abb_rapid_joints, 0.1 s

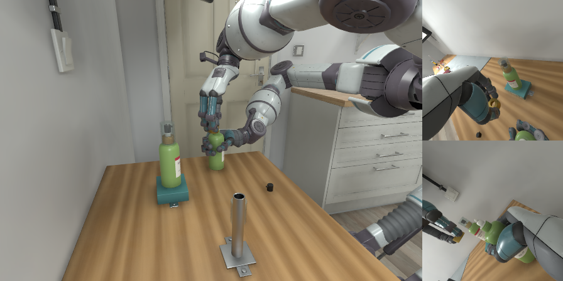R joints 127 77 -122 127 -61 -29 -133, 682 -197 87, 34 94 -5, 94 -34 -4, 7, tips 22 44 151, 30 76 153, 6 66 152. L joints 151 3 -104 91 92 -108 142, 701 -138 190, 1 0 -100, -49 -87 0, 22, tips 22 -33 153, 34 -75 155, 9 -77 154. Torso joints 285. Camera 818 545 390, -15 -93 -34, -99 16 -1
T_ROB_R: MoveAbsJ [127.1,76.6,-121.9,127.0,-60.7,-29.3,-133.4], vmax, fine, tool0;
T_ROB_R: g_MoveTo 6.5;
T_ROB_R: Set_thumb [21.7,44.3,150.8];
T_ROB_R: Set_index [30.2,76.1,152.6];
T_ROB_R: Set_middle [6.4,66.2,152.2];
T_ROB_L: MoveAbsJ [150.8,2.8,-103.5,91.2,92.5,-108.1,142.2], vmax, fine, tool0;
T_ROB_L: g_MoveTo 22.3;
T_ROB_L: Set_thumb [21.6,-33.2,153.0];
T_ROB_L: Set_index [34.1,-75.2,154.5];
T_ROB_L: Set_middle [8.9,-76.6,154.4];
Set_torso [284.5];

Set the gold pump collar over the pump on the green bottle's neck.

T_ROB_R: MoveAbsJ [126.8,76.3,-122.0,126.7,-61.0,-29.5,-132.9], vmax, fine, tool0;
T_ROB_R: g_MoveTo 0.0;
T_ROB_R: Set_thumb [22.4,66.0,143.0];
T_ROB_R: Set_index [28.9,63.0,148.5];
T_ROB_R: Set_middle [6.6,60.8,150.0];
T_ROB_L: MoveAbsJ [150.6,-3.3,-100.8,84.8,96.5,-112.8,147.5], vmax, fine, tool0;
T_ROB_L: g_MoveTo 7.4;
T_ROB_L: Set_thumb [23.1,-46.9,149.9];
T_ROB_L: Set_index [32.8,-68.3,152.4];
T_ROB_L: Set_middle [8.6,-69.8,152.0];
